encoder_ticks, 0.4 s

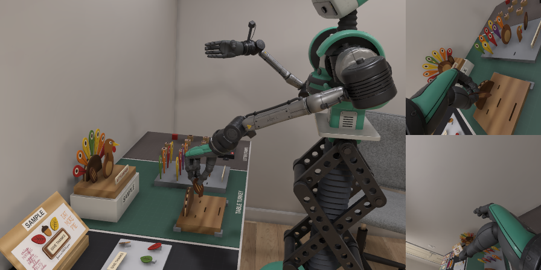R joints 8 43 14 123 -87 48 -118, 470 -200 458, 16 99 -1, 99 -16 -5, 96, tips 15 -12 123, 21 106 124, 4 106 125, -13 107 122, -28 104 102. L joints 73 95 -99 111 91 -21 -21, 411 396 121, 12 4 -99, -87 49 -9, 0, tips 15 -40 123, 24 -53 125, 6 -53 125, -10 -42 56, -22 -42 51. Torso joints 346. Base. Camera 202 1407 589, 19 -93 -30, -98 -21 5
2138,2539,2211,3442,1057,2592,703,96,15,-12,123,21,106,124,4,106,125,-13,107,122,-28,104,102,2874,3133,918,3313,3081,1813,1808,0,15,-40,123,24,-53,125,6,-53,125,-10,-42,56,-22,-42,51,346,0,0,2048

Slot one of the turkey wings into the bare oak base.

2143,2539,2212,3443,1054,2596,708,96,15,-12,123,21,106,124,4,106,125,-13,107,122,-28,104,102,2934,3161,841,3348,2556,1768,2490,0,17,-60,115,21,-42,120,5,-44,120,-10,-42,56,-21,-41,52,343,0,0,2048
